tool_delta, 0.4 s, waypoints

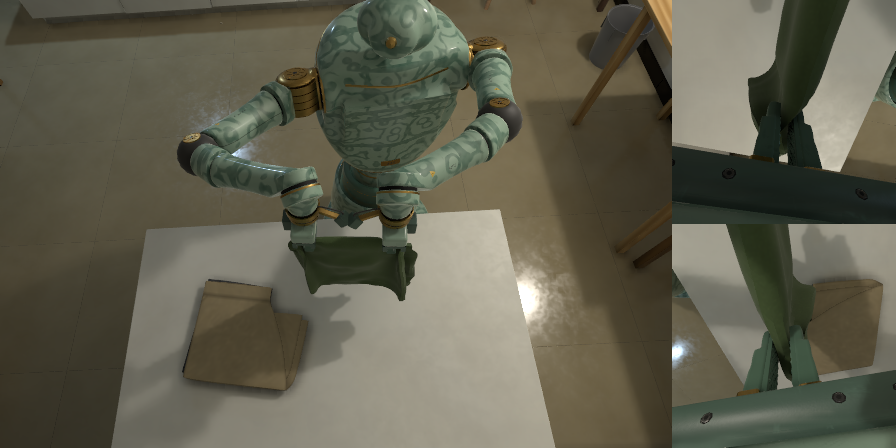R -98 923 417, 0 100 -9, -4 -9 -100, 13. L 84 922 406, 0 100 -9, 4 9 100, 9. Base. Camera 1246, -4 89 45, 100 4 0

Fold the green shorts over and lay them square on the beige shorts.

R500500500500500500494 L500500500500500500496 B479411488
